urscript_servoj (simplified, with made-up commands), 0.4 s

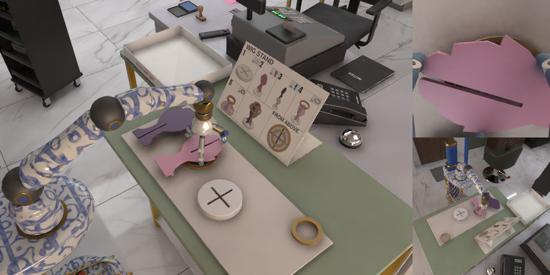R joints 18 51 21 60 -18 72 -165, 647 -79 41, -2 0 -100, -97 24 2, 140, tips 0 -79 147, 68 39 147, -66 38 147. Torso joints 524. Base. Camera 109 -873 1045, 40 58 -71, 81 -58 -2
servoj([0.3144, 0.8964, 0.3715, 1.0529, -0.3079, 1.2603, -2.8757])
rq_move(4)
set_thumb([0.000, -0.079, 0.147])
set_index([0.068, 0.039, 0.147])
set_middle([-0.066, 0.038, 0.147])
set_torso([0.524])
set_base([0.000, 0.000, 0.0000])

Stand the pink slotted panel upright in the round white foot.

servoj([0.3137, 0.8914, 0.3729, 1.0434, -0.3064, 1.2756, -2.8772])
rq_move(33)
set_thumb([0.000, -0.042, 0.152])
set_index([0.017, 0.010, 0.147])
set_middle([-0.015, 0.010, 0.146])
